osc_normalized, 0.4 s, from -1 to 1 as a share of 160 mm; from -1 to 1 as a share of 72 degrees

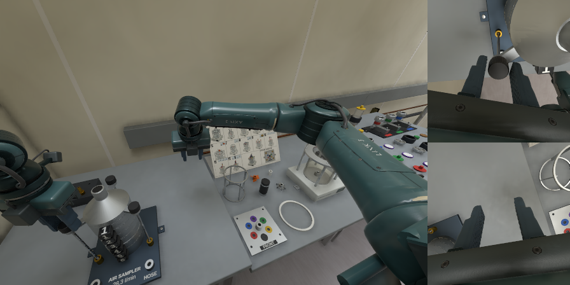R 546 -106 222, 34 -5 -94, -16 -99 -1, 42. L 411 223 215, 1 0 -100, -32 -95 0, 32. Base. Camera 113 -30 574, 78 -28 -56, -34 -94 0

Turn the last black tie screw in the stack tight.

[0.000, 0.000, 0.000, 0.000, 0.000, 0.000, 0.23, 0.000, 0.000, 0.000, -0.005, 0.004, 0.699, 0.41, 0.000, 0.000, 0.000]
